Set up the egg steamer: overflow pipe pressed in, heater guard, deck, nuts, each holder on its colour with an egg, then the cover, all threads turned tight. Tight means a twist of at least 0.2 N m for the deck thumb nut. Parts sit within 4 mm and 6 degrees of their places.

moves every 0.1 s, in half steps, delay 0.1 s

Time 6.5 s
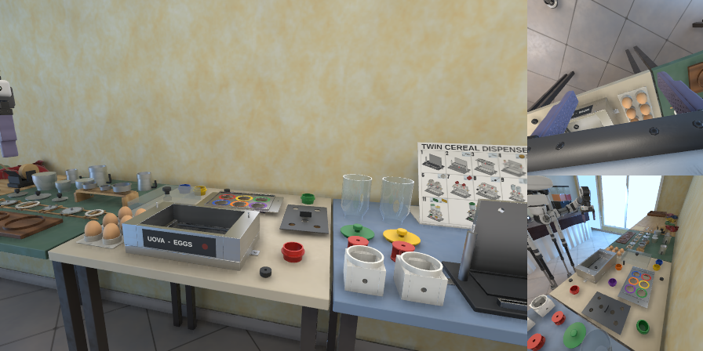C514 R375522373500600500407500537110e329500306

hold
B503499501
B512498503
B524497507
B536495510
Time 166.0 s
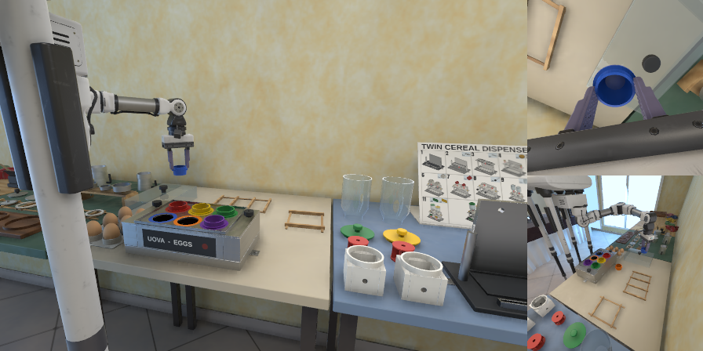C514 R420556505500600502416501446050e352493443

R523482395
R522486393
R522488393
R522492393
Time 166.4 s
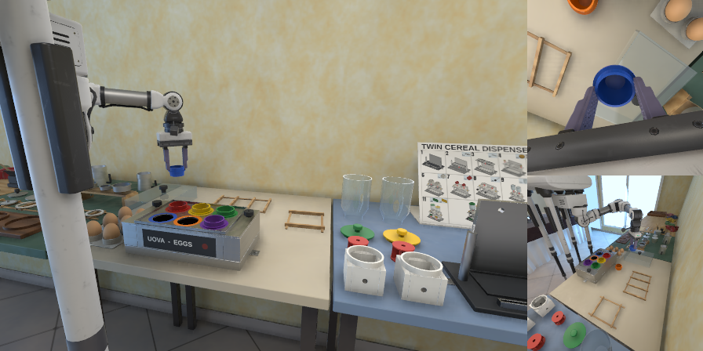C514 R425552482500600502416501446050e346488436

R522498393
R523504395
R522510402
R517516425
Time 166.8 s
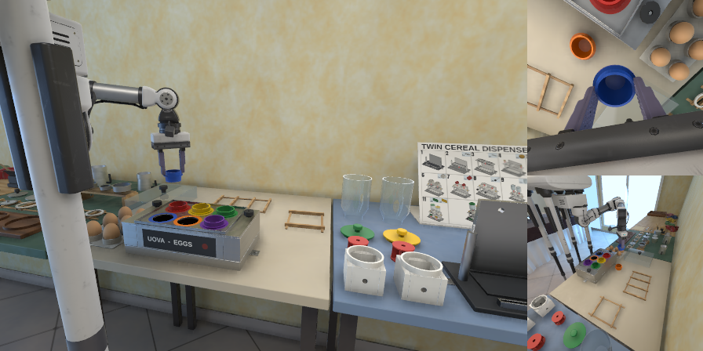C514 R430552459500600502416501447050e343486432

R510522451497500499500
R505518475
hold
hold
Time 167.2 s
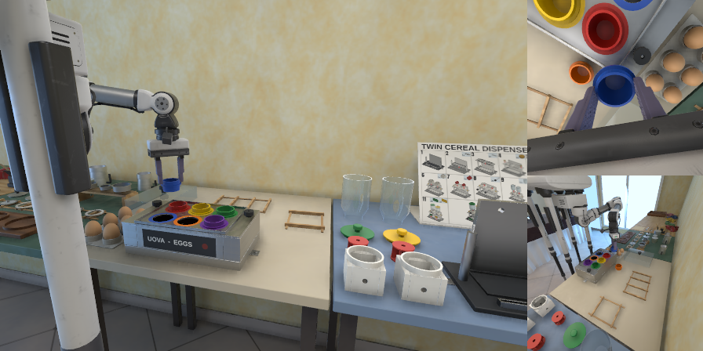C514 R432556449500600501416501447050e343486433

hold
B494497500
B481492500
B466486500
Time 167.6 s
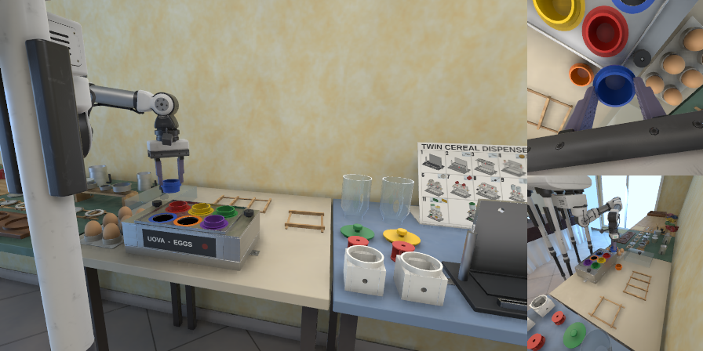C514 R432556447501600500416501446050e344487429

B456482500
B452480500
B454481500
B462484500
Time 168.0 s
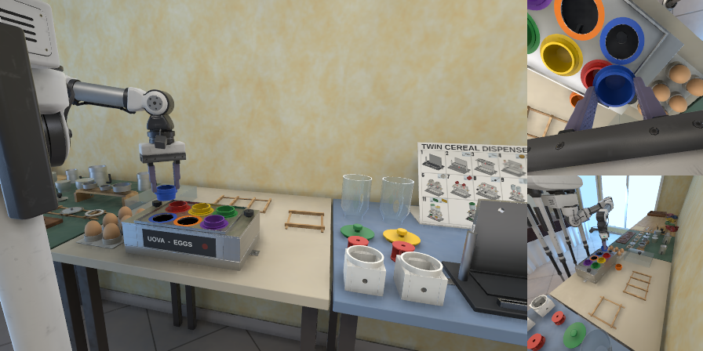C514 R436555425501600501416501447050e347486408

B475489500
B490496500
hold
hold
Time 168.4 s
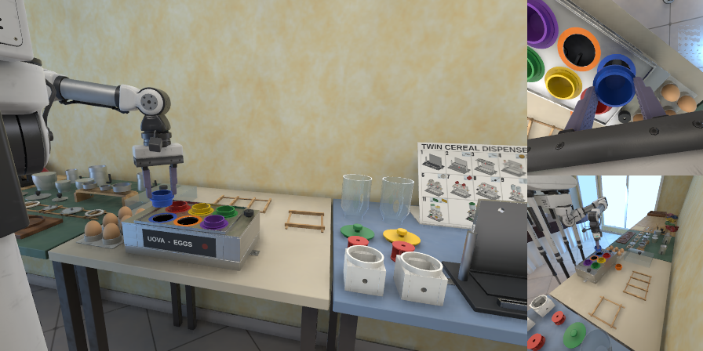C514 R437556417501600501416501447050e348486401

hold
hold
hold
hold
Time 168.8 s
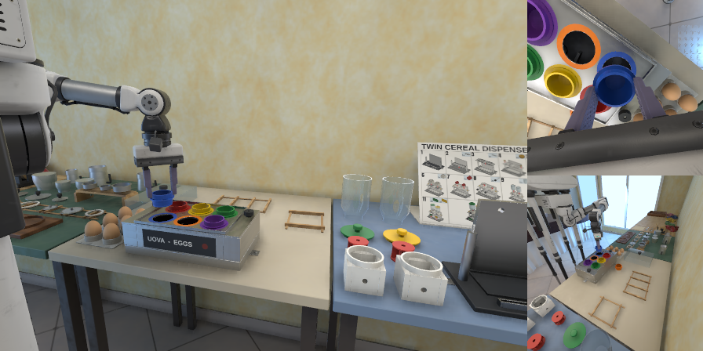C514 R437556418501600501416501447050e348486401

R499518498
R497536499
R497546499
R499548498
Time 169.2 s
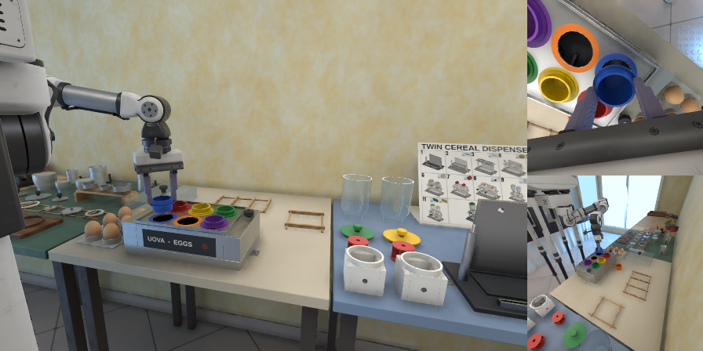C514 R436562418501600500416501446050e348489402

R500544500
R500534500
R500520500
hold
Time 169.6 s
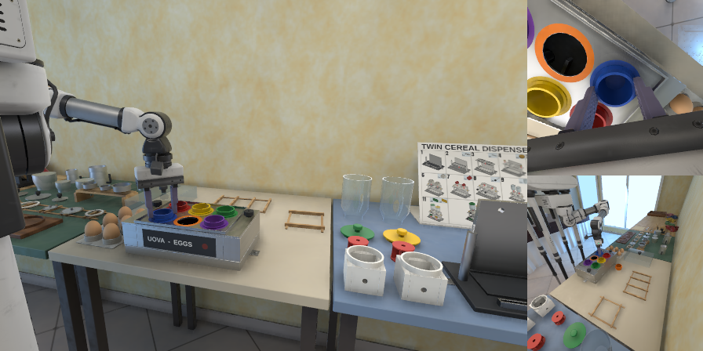C514 R436570418501600501415501447050e349493404

hold
R499500498501500502518
hold
hold
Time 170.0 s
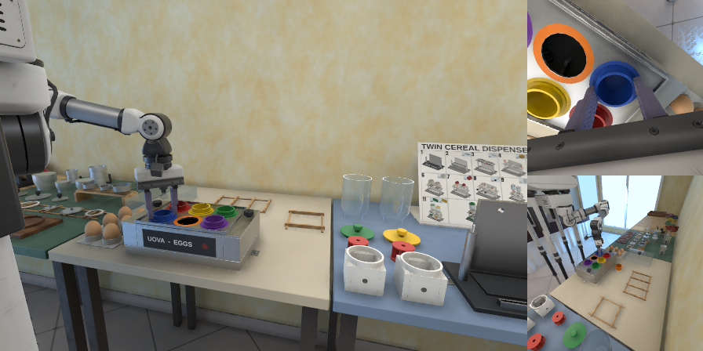C514 R436570417500600501415501447050e349492404

hold
hold
hold
R501498502
R501480502
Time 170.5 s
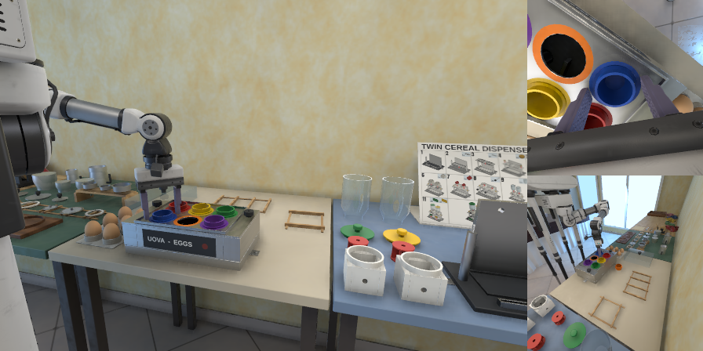C514 R436570417500600501415501447068e349492404

R501462502
R503452514
R509452534
R517464561
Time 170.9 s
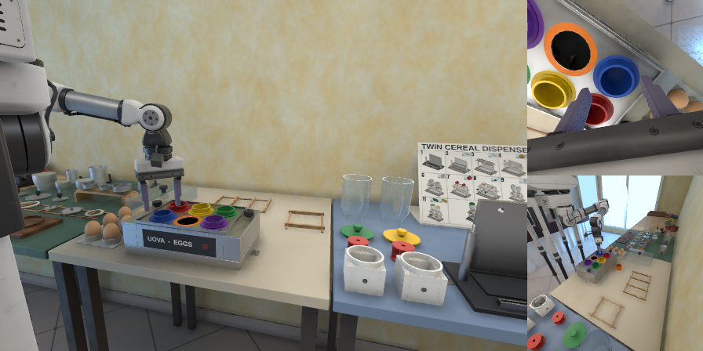C514 R437561420500600501416501446068e350488403

R522478584
R526492595
R527504597500500500500
R526518595
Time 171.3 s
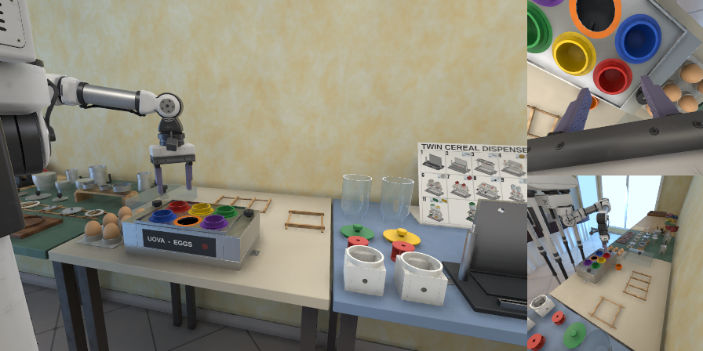C514 R442557438500600500415500447068e358489411

R527528592500500500500
R524542587
R520556580
R514570556
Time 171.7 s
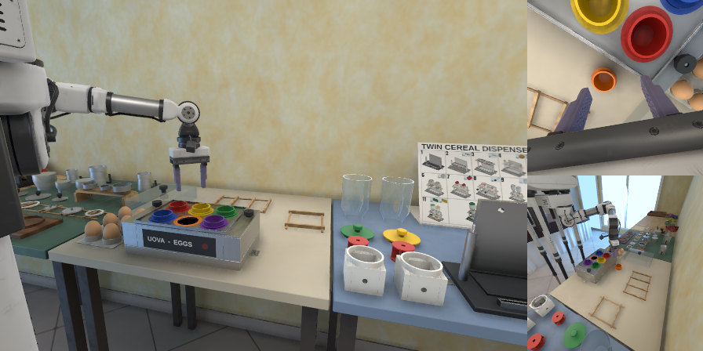C514 R447564458500600500416500447068e368496419

R508578532
R505566513
R500546504
R500524500
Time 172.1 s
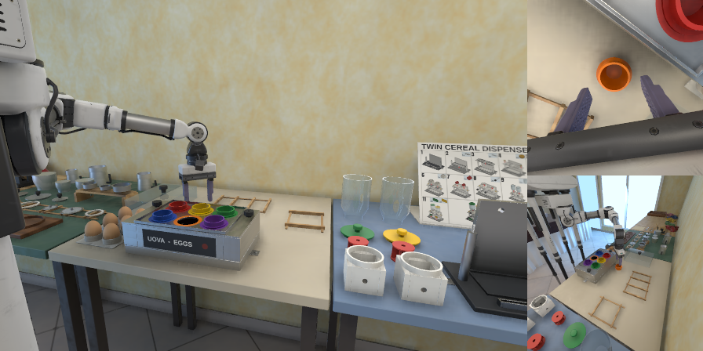C514 R448579464500600500416500447068e371504422

R500508500
hold
hold
R500514500
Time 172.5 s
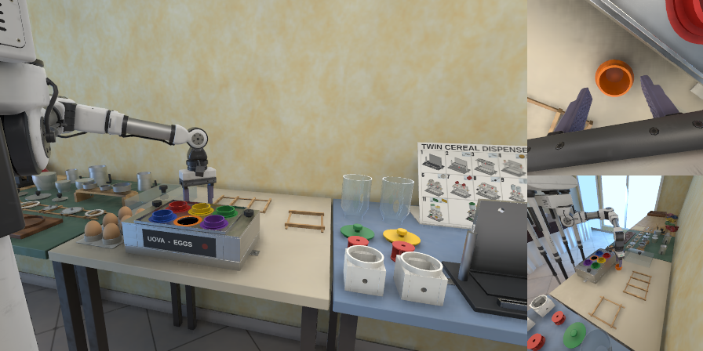C514 R448581464500600500416500447068e371504422

R500526500
R502530499
R500526500
R500516500
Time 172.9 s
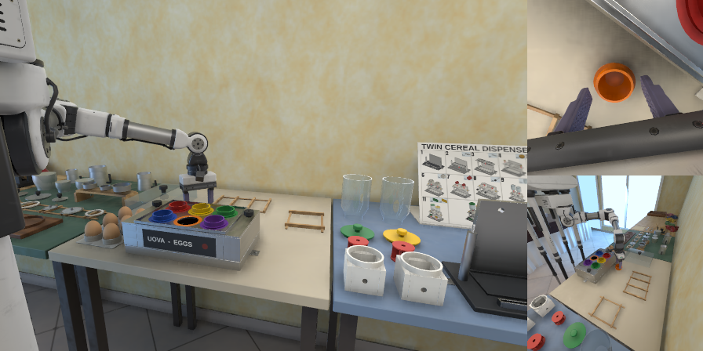C514 R449586464500600500415500447068e371507422

hold
hold
R500500500
R500500500500502500479
hold
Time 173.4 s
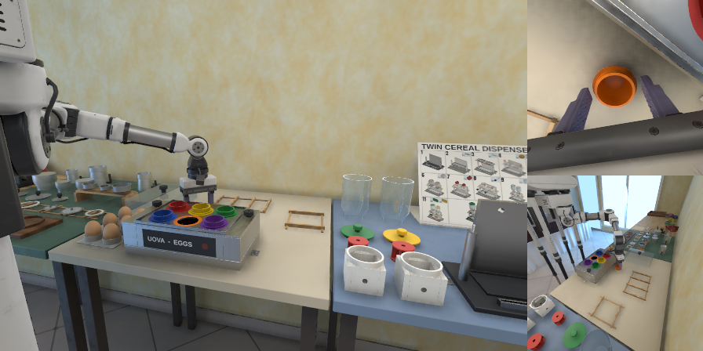C514 R448588464500600500415500447068e372507422

hold
hold
hold
hold
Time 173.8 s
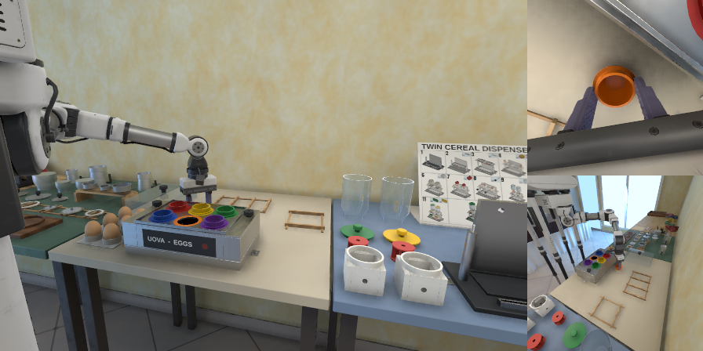C514 R448588464500600500415500447051e372507422

R500496500
R500480500500500500494
R500456500
R501430497
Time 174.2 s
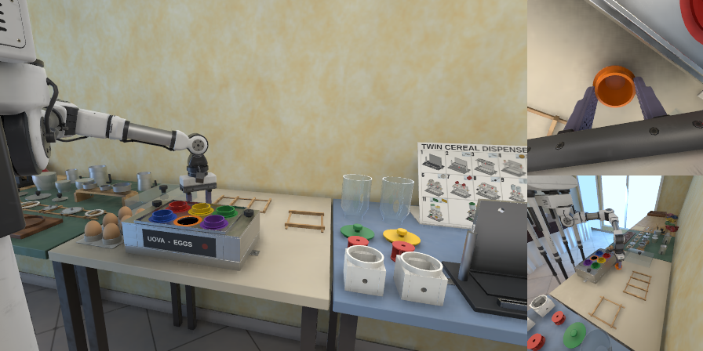C514 R448583464500600500415500447051e371505422

R502412490
R502406474
R504410457
R506424435
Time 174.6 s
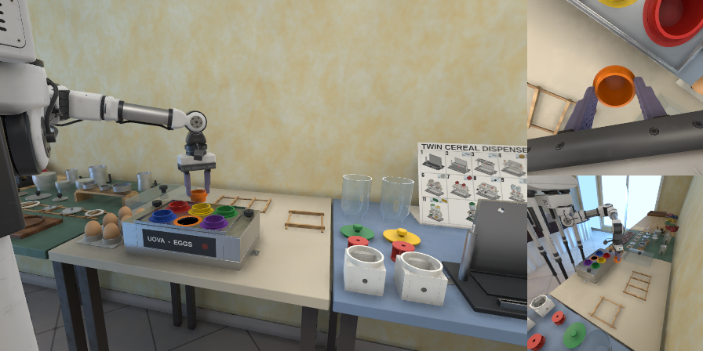C514 R449563459500600501415500447051e369494419

R509440420
R510460408
R511478401
R511496397
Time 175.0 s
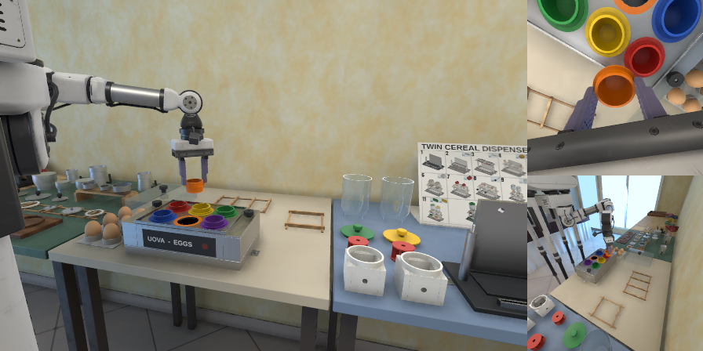C514 R451554439500600501415500447051e365487415

R511510397
R510522404
R509530416
R507532437
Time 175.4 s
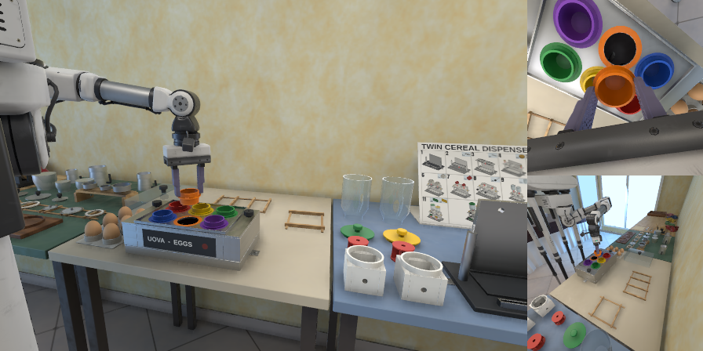C514 R454558418500600501415500447051e365485414

R504530461
R502518483
hold
hold
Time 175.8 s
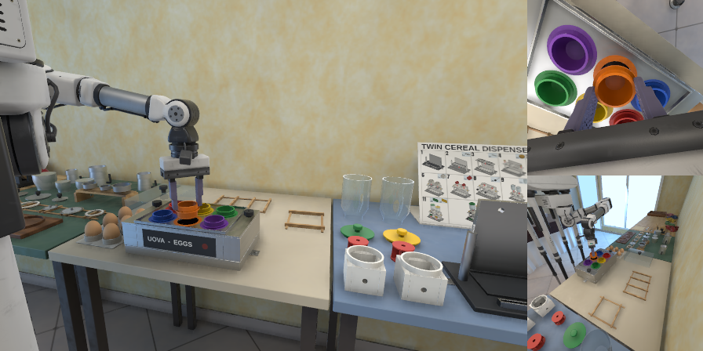C514 R454562413500600500415500447051e366486415

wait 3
R499500503
hold
R501500502
hold
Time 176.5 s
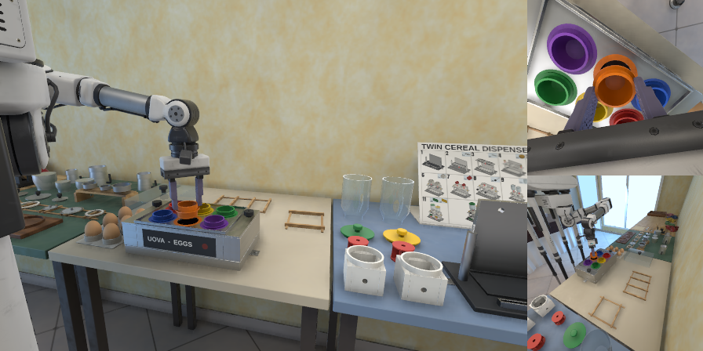C514 R454562414500600500415500447051e366487415

hold
R499518498
R499534498
R502538499
R500532500
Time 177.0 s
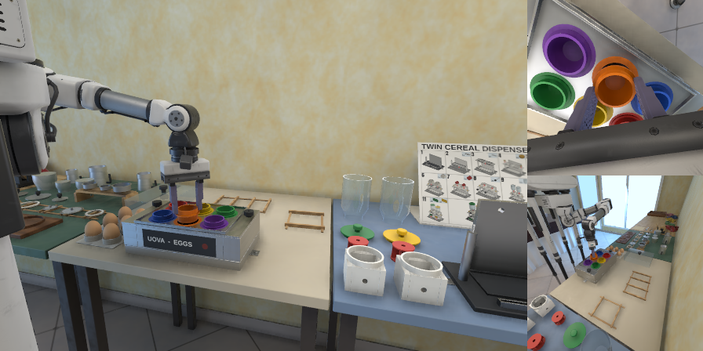C514 R454566413500600500415500447051e367489417

R500518500
R500506500
hold
hold
R500500500500498500512
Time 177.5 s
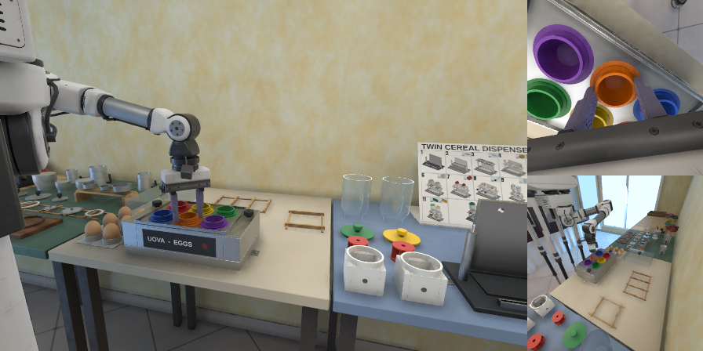C514 R454570413500600500415500447051e367490417

hold
hold
hold
hold
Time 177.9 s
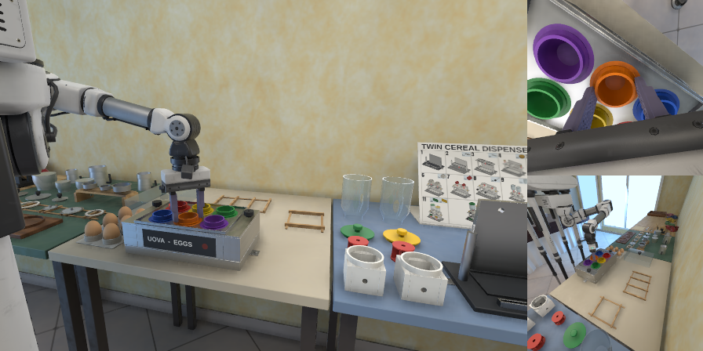C514 R454570413500600500415500447063e367490417

hold
R500490500
R500470500
R492456502
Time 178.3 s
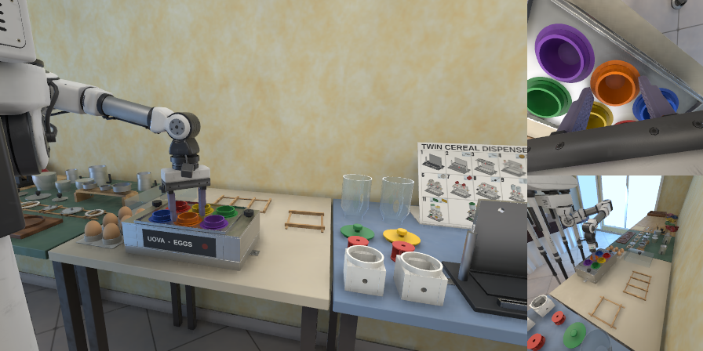C514 R454567413500600500415500447063e366489416

R475456504
R453466509
R426480515
R406494516
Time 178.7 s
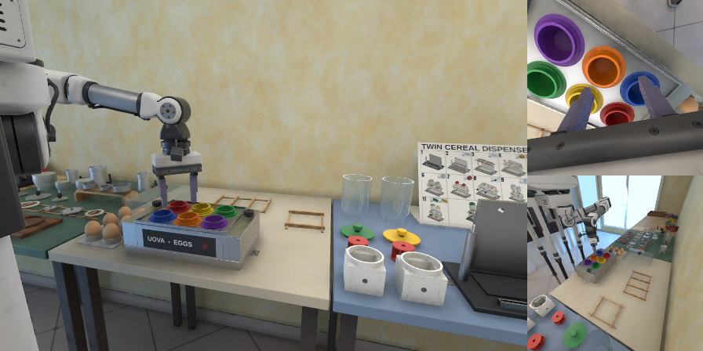C514 R444559415500600500415500447063e356486408

R400504517
R399512520
R401518519
R401522519
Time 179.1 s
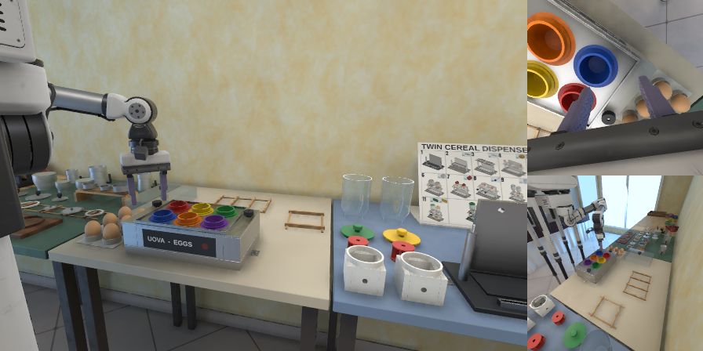C514 R422561419500600500415500447063e338489389

R403526518
R407532518
R415538516
R432540513
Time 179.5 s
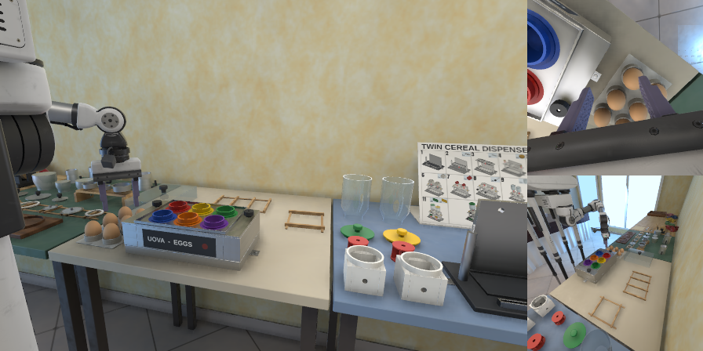C514 R402568423500600500415500447063e328494373

R457536509
R480526504
R494512501
R498502501
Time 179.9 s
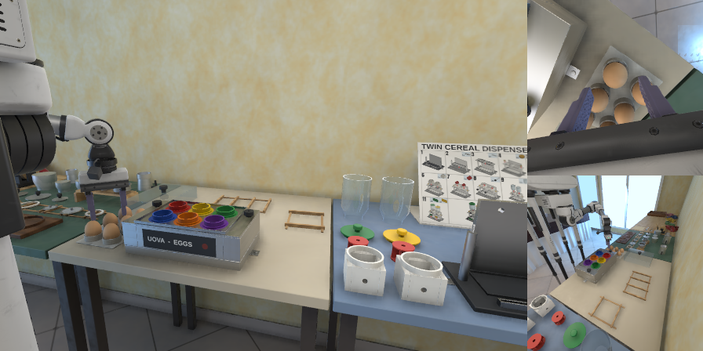C514 R396574424500600500415500447063e327497369

hold
hold
R500512500
R500526500
R501534502e500524509
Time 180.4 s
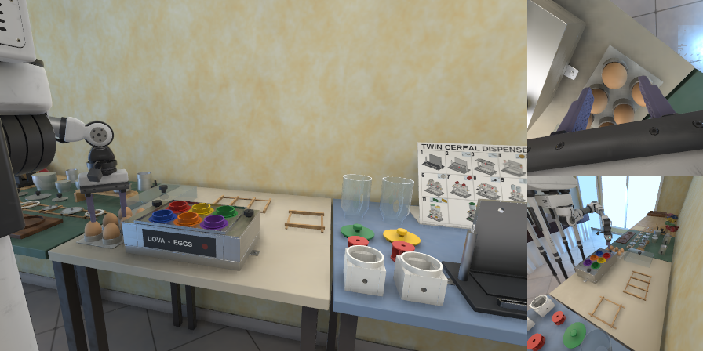C514 R396577424500600500415500447063e327498370

R501536502501502502500e501526511
R500534500
R499526498500500500500
R499514498
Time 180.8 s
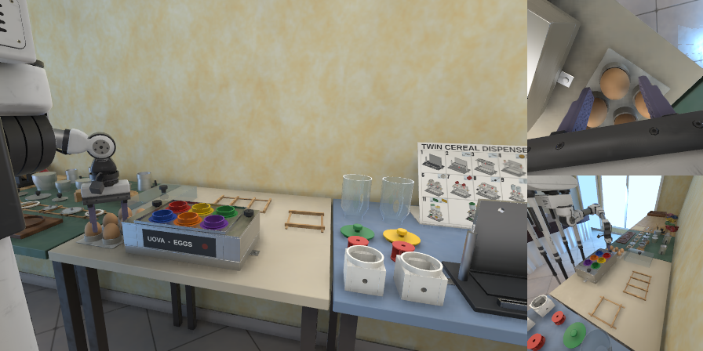C514 R396584424499600501415499447063e327503371

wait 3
R500500500500500500497
hold
R500500500500500500496
hold
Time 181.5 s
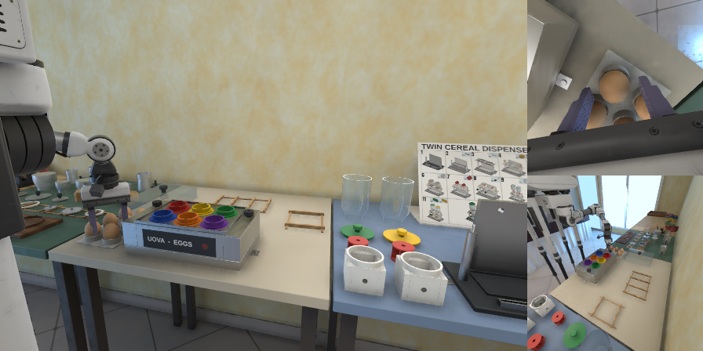C514 R396584424499600500415500447059e327503371

R500500500500500500497
hold
R500500500500500500497
hold
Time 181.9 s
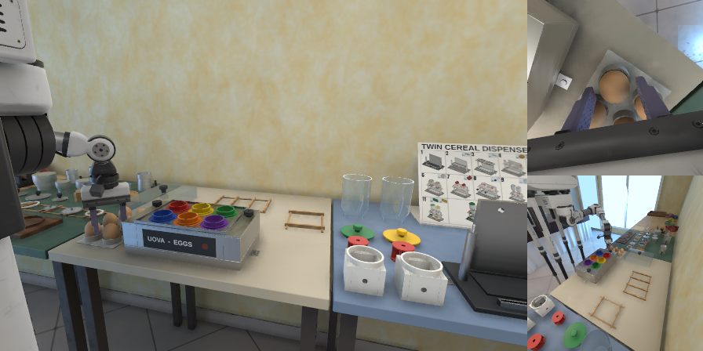C514 R396584424499600500415500447053e327503371

R500500500500500500497
hold
R500500500500500500497
hold
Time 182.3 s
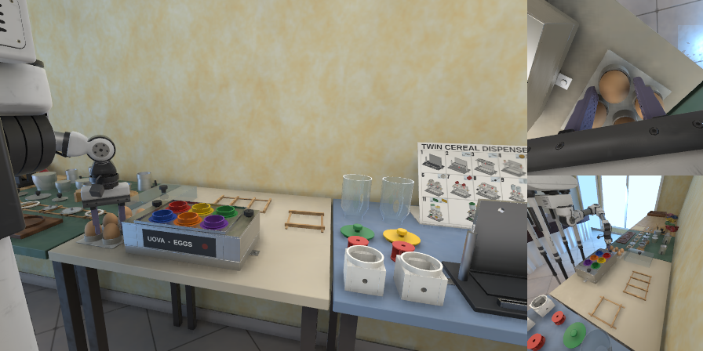C514 R396584424499600500415500447047e327503371

R500500500500500500497
hold
R500500500500500500497
hold
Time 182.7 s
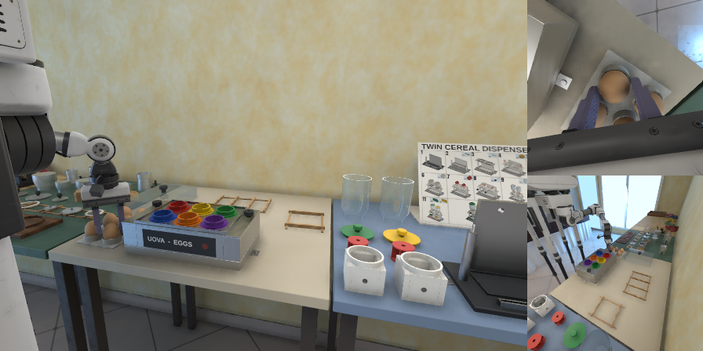C514 R396584424499600500415500447041e327503371

R500500500500500500497
hold
R500500500500500500497
hold
R500488500
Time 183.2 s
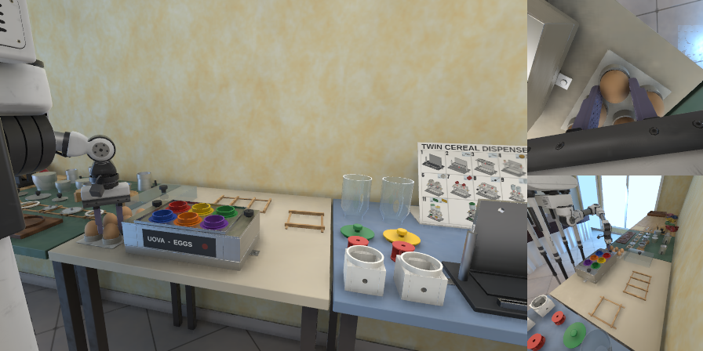C514 R396584424499600500415500447037e327503371

R500466500
R506440499
R514414497
R531406495
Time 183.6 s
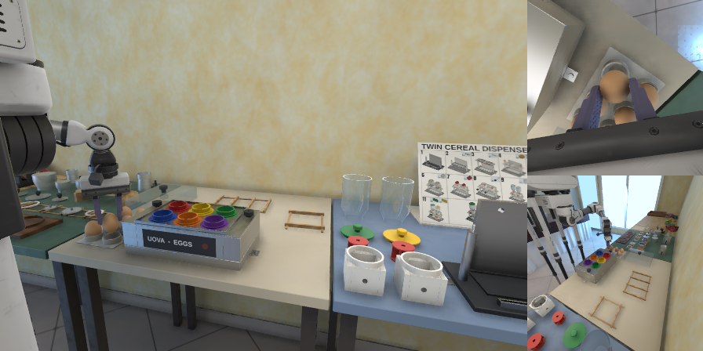C514 R397572424499600501415500447037e327496370

R552410491
R572424486
R589440484
R597458482
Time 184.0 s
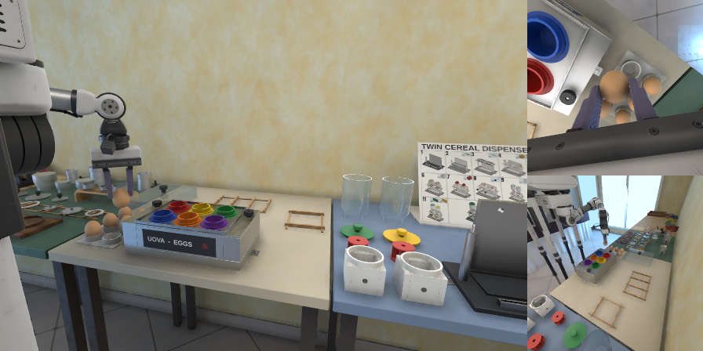C514 R412555421499600501415500447037e333486379

R603474481
R607486479
R608496481
R605506480e579510592
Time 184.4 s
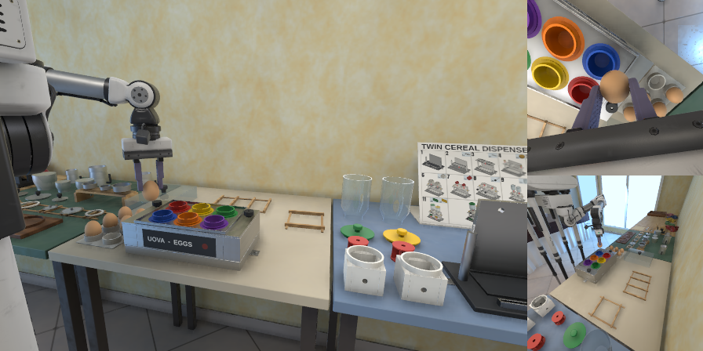C514 R435551417499600500415499447037e348481398

R601518480e580534591
R583526485
R556528490
R528522494501500497500
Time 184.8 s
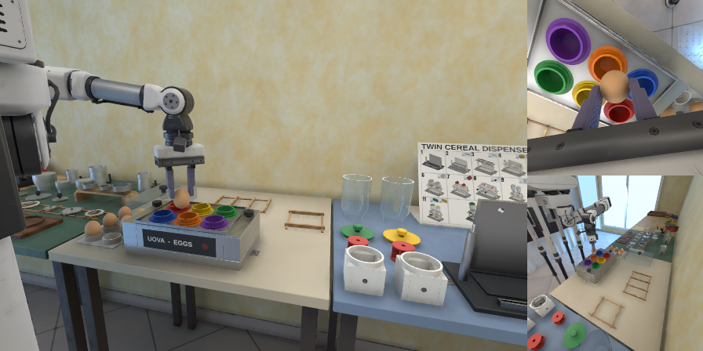C514 R453556414499600500415499447037e364485414

R510510497
hold
R500500500
hold
R500510500
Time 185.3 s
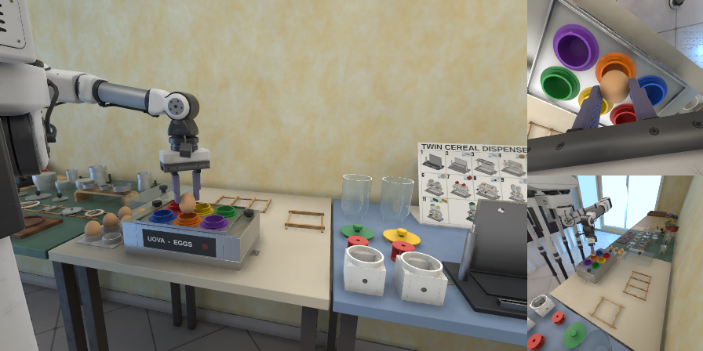C514 R454558413500600501415500447037e365486415

R498528501
R498540501
R500542500
R500530500
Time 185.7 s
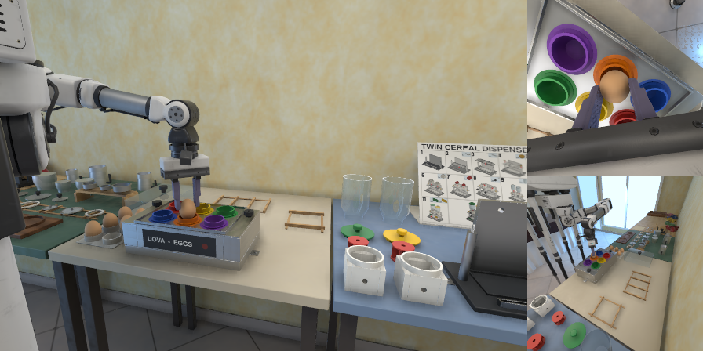C514 R454564413500600500415500447037e366489416

R500512500
R500502500
hold
hold
R500500500500500500520
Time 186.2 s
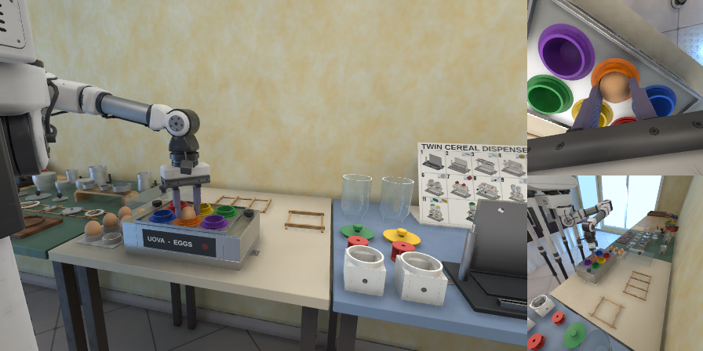C514 R454567413500600501415500447037e366490417

hold
hold
hold
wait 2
R500488500
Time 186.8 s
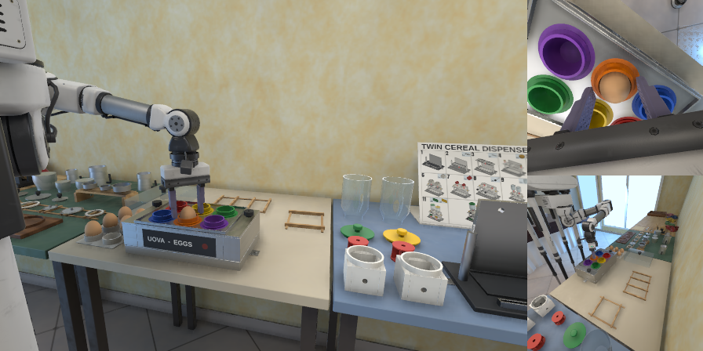C514 R454567413500600501415500447057e366490417

R500466500
R493450504
R479448511
R455456522
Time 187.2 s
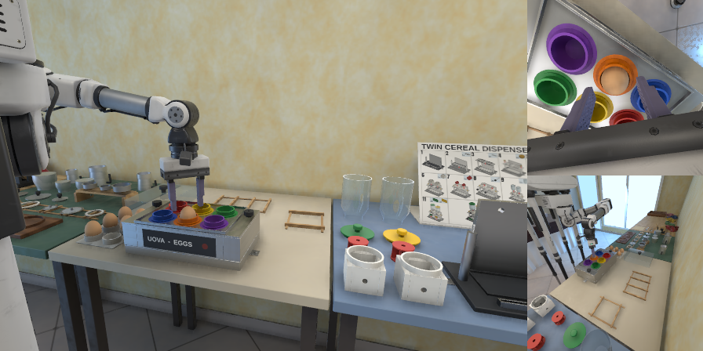C514 R453559414500600501415500447057e363486413

R426472535
R408488545
R403500547
R403510547
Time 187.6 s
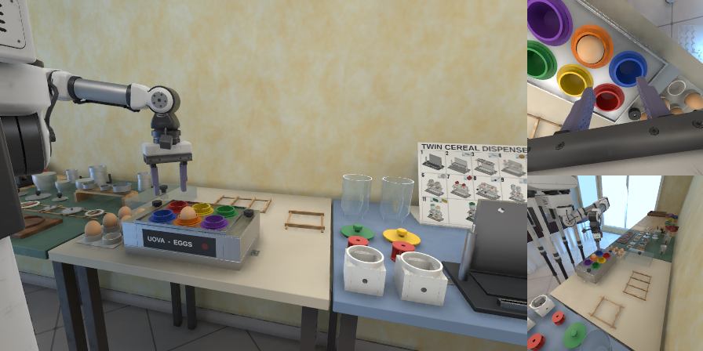C514 R436554422500600500415501447057e347488400

R403518547
R404526545
R406536545499500503500
R413546542
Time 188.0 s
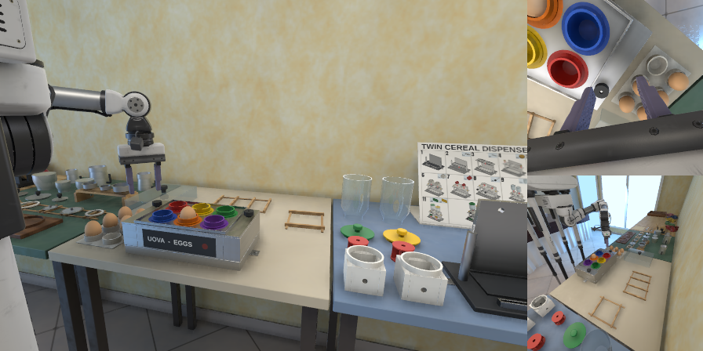C514 R415559432500600500415500447057e336494387

R424558536
R444560527
R470552516
R489536506
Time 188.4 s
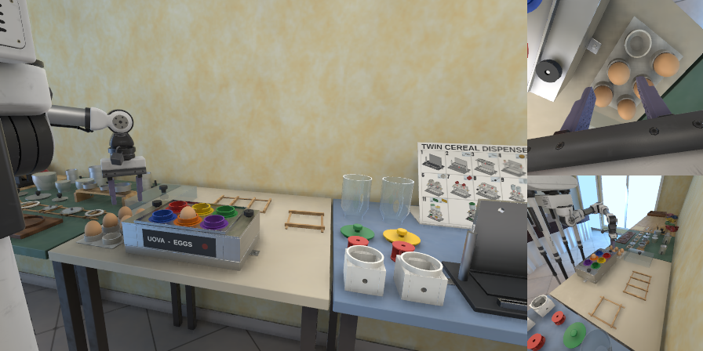C514 R400571439500600500415500447057e332500382

R496516502
hold
hold
R502512499
